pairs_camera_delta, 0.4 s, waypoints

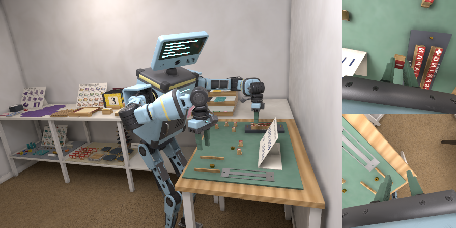R 135 128 980, 12 95 29, -74 28 -61, 36. L 537 43 1485, 7 97 25, 42 -25 87, 19. Base. Camera 633, -11 -95 -29

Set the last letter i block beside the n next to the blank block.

R: position x=+0 y=+0 z=+0 | L: position x=+108 y=-11 z=+13 rotation rx=-3.9 ry=-6.4 rz=+1.3 grip=-19 | base forward=+0 left=+0 turn_left=+0.0
